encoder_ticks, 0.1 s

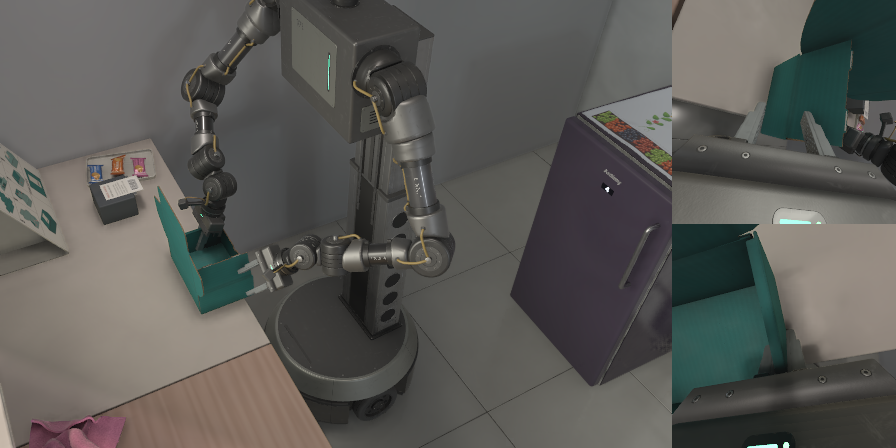R joints 37 22 -89 85 -28 -61 116, 439 -123 21, 40 -1 -92, -3 -100 0, 9. L joints -5 34 -42 107 -6 -30 74, 405 147 107, 60 -46 -65, -2 -82 57, 50. Torso joints 909. Base. Camera 855 1274 1457, -39 -61 -69, -86 51 3
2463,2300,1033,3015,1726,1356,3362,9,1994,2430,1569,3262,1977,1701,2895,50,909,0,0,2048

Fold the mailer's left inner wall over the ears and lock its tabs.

2470,2298,999,3006,1774,1364,3347,0,2046,2394,1557,3221,1903,1688,2948,50,908,0,0,2048
